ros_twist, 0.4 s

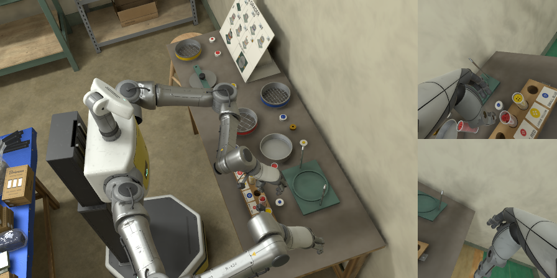R 622 -451 302, 0 0 -100, 100 0 0, 104, tips 9 -10 133, 25 112 135, 7 113 135, -11 113 131. L 594 -160 137, 0 0 -100, -99 17 0, 42, tips 14 -22 134, 25 -80 135, 7 -80 135, -11 -44 70. Base. Camera 428 -920 1597, -2 58 -81, 99 -10 -10

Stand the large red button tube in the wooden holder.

right_twist: {linear: {x: 0.000, y: 0.001, z: 0.000}, angular: {x: 0.00, y: 0.00, z: 0.00}}
right_gripper: {position: 0.104}
right_thumb: {thumb_x: 0.000, thumb_y: 0.000, thumb_z: 0.000}
right_index: {index_x: 0.000, index_y: 0.000, index_z: 0.000}
right_middle: {middle_x: 0.000, middle_y: 0.000, middle_z: 0.000}
right_ring: {ring_x: 0.000, ring_y: 0.000, ring_z: 0.000}
left_twist: {linear: {x: 0.064, y: 0.201, z: -0.003}, angular: {x: 0.01, y: 0.00, z: 0.19}}
left_gripper: {position: 0.042}
left_thumb: {thumb_x: 0.000, thumb_y: 0.000, thumb_z: 0.000}
left_index: {index_x: 0.000, index_y: 0.000, index_z: 0.000}
left_middle: {middle_x: 0.000, middle_y: 0.000, middle_z: 0.000}
left_ring: {ring_x: 0.000, ring_y: 0.000, ring_z: 0.000}
cmd_vel: {linear: {x: 0.000, y: 0.000}, angular: {z: 0.000}}
